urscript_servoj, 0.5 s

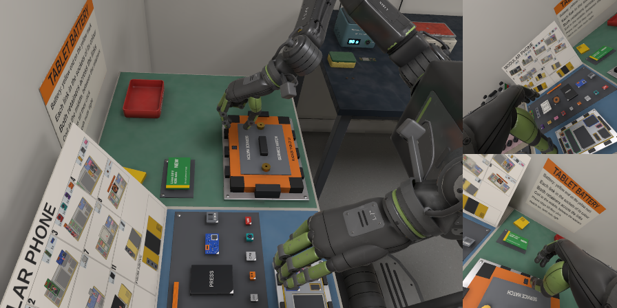R joints 124 36 -116 115 71 -70 95, 501 -121 122, 7 5 -100, 98 -18 6, 28, tips 15 26 124, 24 68 125, 6 68 125, -10 40 67, -21 39 60. L joints 113 70 -72 118 88 -97 47, 409 296 246, 0 0 -100, -100 0 0, 96, tips 15 12 123, 21 -106 124, 4 -106 125, -13 -107 122, -28 -104 102. Torso joints 334. Base. Camera 577 536 710, -7 -68 -73, -100 3 7
servoj([2.1705, 0.6208, -2.0205, 2.0098, 1.2459, -1.2238, 1.6574]) # right
rq_move(182) # right
set_thumb([0.015, 0.026, 0.124]) # right
set_index([0.024, 0.068, 0.125]) # right
set_middle([0.006, 0.068, 0.125]) # right
set_ring([-0.010, 0.040, 0.067]) # right
set_little([-0.021, 0.039, 0.060]) # right
servoj([1.9764, 1.2194, -1.2543, 2.0571, 1.5417, -1.6877, 0.8244]) # left
rq_move(0) # left
set_thumb([0.015, 0.012, 0.123]) # left
set_index([0.021, -0.106, 0.124]) # left
set_middle([0.004, -0.106, 0.125]) # left
set_ring([-0.013, -0.107, 0.122]) # left
set_little([-0.028, -0.104, 0.102]) # left
set_torso([0.334])
set_base([0.000, 0.000, 0.0000])

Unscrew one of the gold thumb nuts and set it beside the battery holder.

servoj([2.2455, 0.5085, -2.1339, 1.8940, 1.6148, -1.4899, 2.1920]) # right
rq_move(181) # right
set_thumb([0.015, 0.025, 0.124]) # right
set_index([0.024, 0.069, 0.125]) # right
servoj([1.9779, 1.2186, -1.2535, 2.0561, 1.5427, -1.6887, 0.8241]) # left
set_base([0.000, 0.000, 0.0002])
